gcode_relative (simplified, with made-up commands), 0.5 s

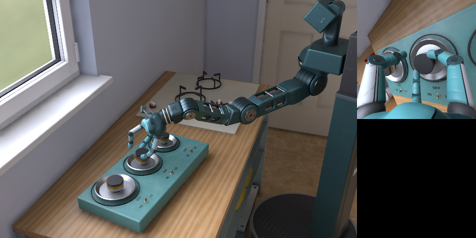R 433 687 129, 37 42 -83, -55 -63 -55, 52, tips 0 -32 152, 30 17 153, -31 18 153. Base. Camera -524 1606 1004, 56 -67 -49, -77 -63 -1

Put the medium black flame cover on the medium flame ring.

G91 G1 X0.4 Y0.7 Z-11.4 A0.0 B0.0 C0.0 S36.6
M100 (index) -2.2 -1.3 -1.8
M100 (middle) 1.7 -1.1 -0.1
